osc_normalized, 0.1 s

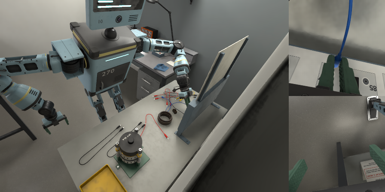R 30 -447 716, -1 2 -100, 0 100 2, 110. L 569 346 867, 56 -1 -83, -1 100 -1, 10. Base. Camera 809 -444 1563, -50 56 -66, 69 72 9

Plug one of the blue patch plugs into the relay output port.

[0.000, 0.000, 0.000, 0.000, 0.000, 0.000, -1.00, -0.002, -0.003, 0.000, 0.000, 0.000, 0.000, 1.00, 0.000, 0.000, 0.000]
